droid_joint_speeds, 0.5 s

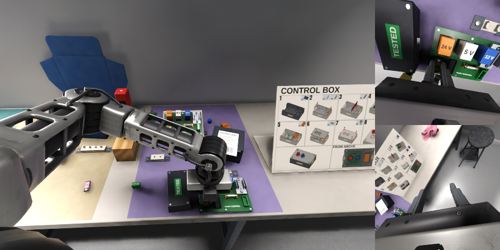R joints 127 86 -83 123 -95 106 53, 365 -409 1247, 55 -22 -80, -37 -93 0, 60. L joints 71 33 -100 109 -112 76 107, 363 95 847, 1 0 -100, 46 -89 1, 15. Torso joints 462. Base. Head 26 40. Camera 115 36 1345, 69 33 -64, 43 -90 0

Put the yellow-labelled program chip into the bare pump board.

[0.01, 0.00, 0.01, 0.00, 0.01, 0.01, 0.00, 0.46, 0.08, 0.00, 0.00, 0.05, 0.07, 0.03, 0.02, 1.00, -0.004, 0.000, 0.000, 0.000, 0.00, 0.00]
